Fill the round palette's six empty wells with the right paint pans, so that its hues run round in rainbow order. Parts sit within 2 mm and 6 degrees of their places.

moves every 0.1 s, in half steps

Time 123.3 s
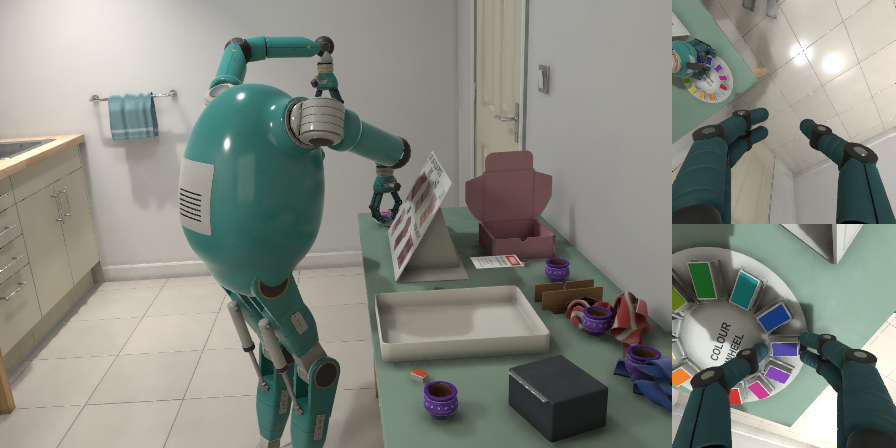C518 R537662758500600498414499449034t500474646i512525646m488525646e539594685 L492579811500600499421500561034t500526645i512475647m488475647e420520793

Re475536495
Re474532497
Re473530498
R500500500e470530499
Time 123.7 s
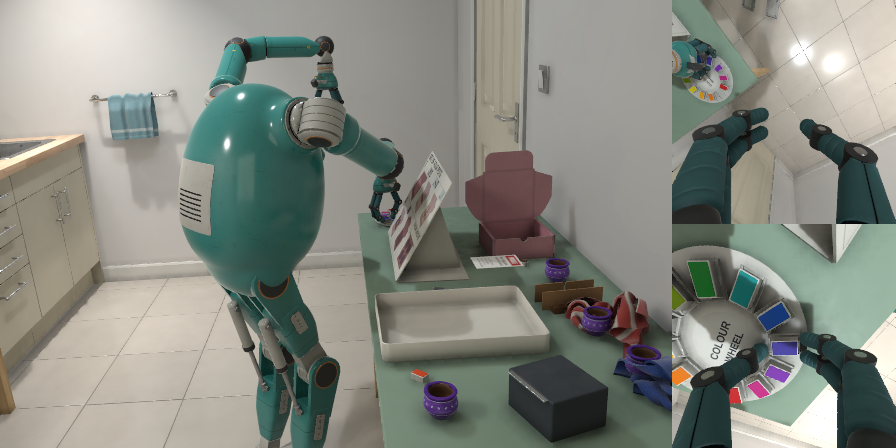C518 R537662758500600498414499448034t500474646i512525646m488525646e533601684 L492579811500600499421500561034t500526645i512475647m488475647e420520793

R500498500t500497500i500503500m500503500e470526501
R502490501e483512502
R500480500t500497500e497500500
R500468500
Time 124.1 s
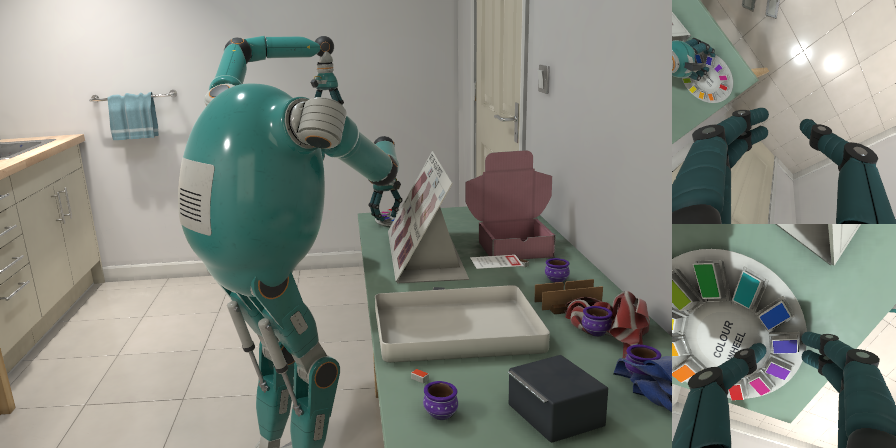C518 R537660758500600498414499449040t500471646i512528646m488528646e530604684 L492579811500600499421500561034t500526645i512475647m488475647e420520793

R500458500i500501500
R500446500
R501432498
R501408493500502500500
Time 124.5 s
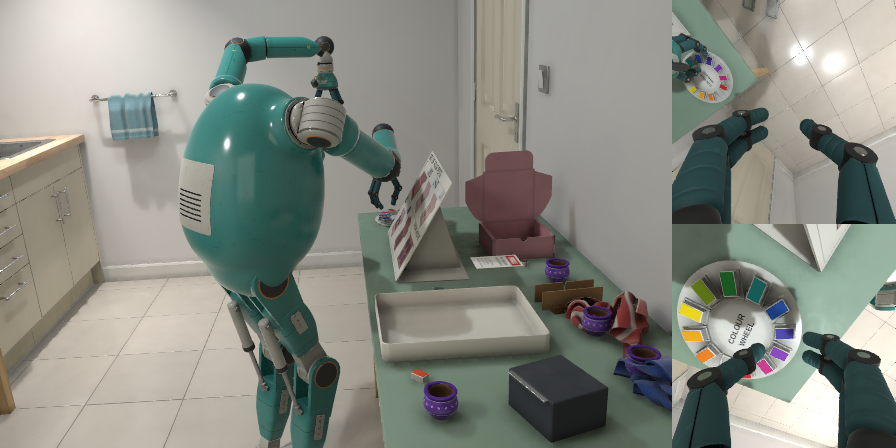C518 R538650758500600499414499449041t500470646i512528646m488528646e532601685 L492579811500600499421500561034t500526645i512475647m488475647e420520793

R500388487e515474507
R502378478500504500500e537454502
R504380470e573422487
R507386457499506502500e588404472
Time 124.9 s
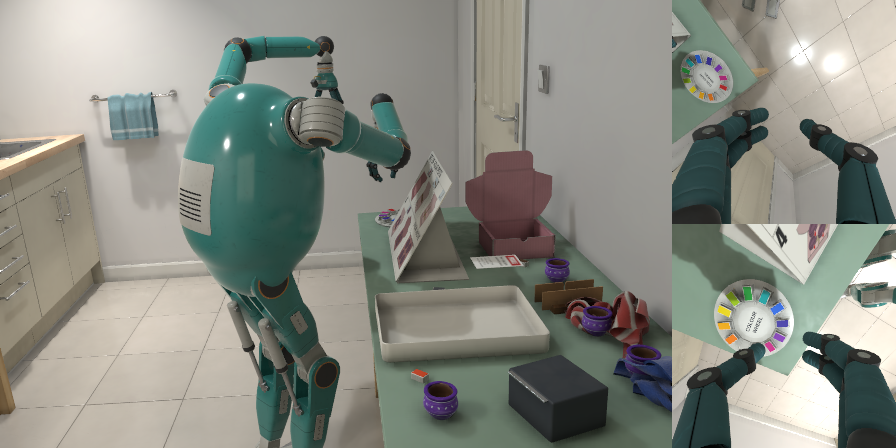C518 R538622753501600500413501450041t500470646i512529646m488528646e542591684 L492579811500600499421500561034t500526645i512475647m488475647e420520793

R507394441497508503500e584404461
R507404425497510503500e577412447
R510418412499512502500e568424434
R512432401499512502500e561440423
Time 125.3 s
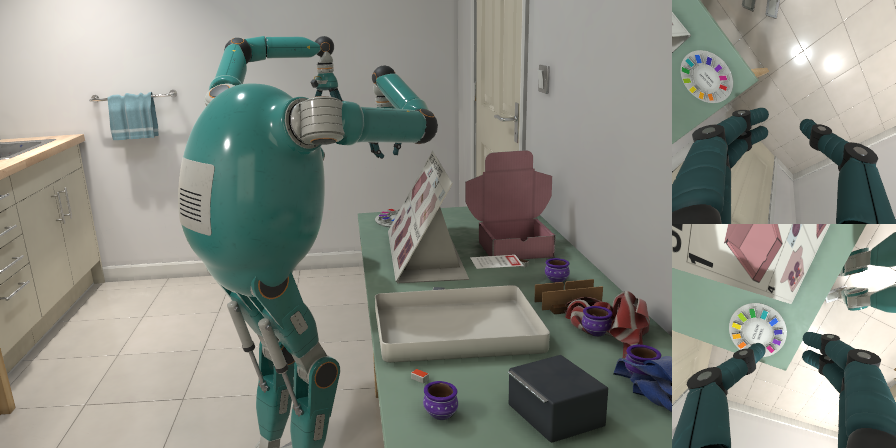C518 R540601737501600500410501457041t500470646i512529646m488528646e559572672 L492579811500600499421500561034t500526645i512475647m488475647e420520793

R513448394497514503500e553454414
R515464388497516503500e546470406
R516472383499516502500e540478398
R514482379497518503500e532486392
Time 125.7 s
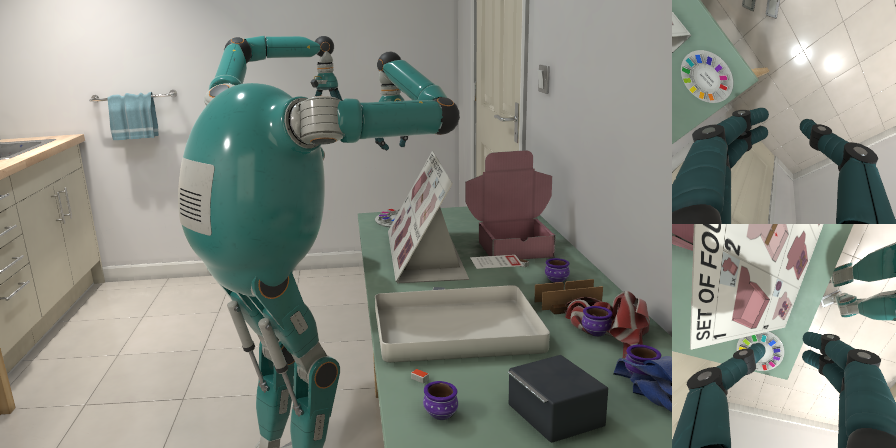C518 R542591713501600500406501467041t500470646i512529646m488528646e569565651 L492579811500600499421500561034t500526645i512475647m488475647e420520793

R517484379497520503500
R517484382499520502500
R517488382499520502500
R517488382499522502500
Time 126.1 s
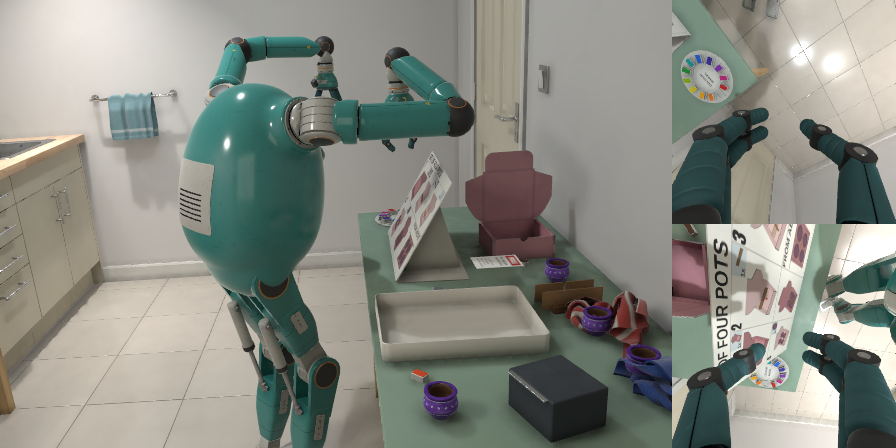C518 R545588690501600500402501479041t500470646i512529646m488528646e572562625 L492579811500600499421500561034t500526645i512475647m488475647e420520793

R517490385497522503500
R518492388497522503500
R517494395499522502500
R511496424500516500500
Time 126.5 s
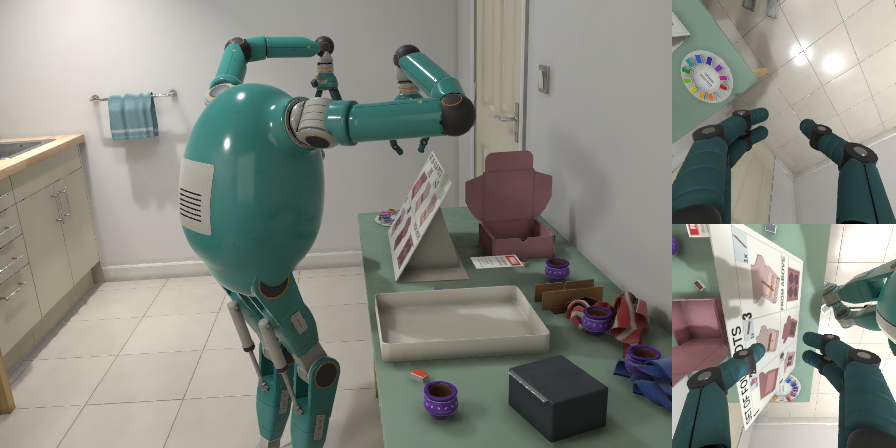C518 R549586662500600500400500498041t500470646i512529646m488528646e565555595 L492579811500600499421500561034t500526645i512475647m488475647e420520793

R504498457499508502500
R504500473499506502500
R506500474
R504500473500504500500
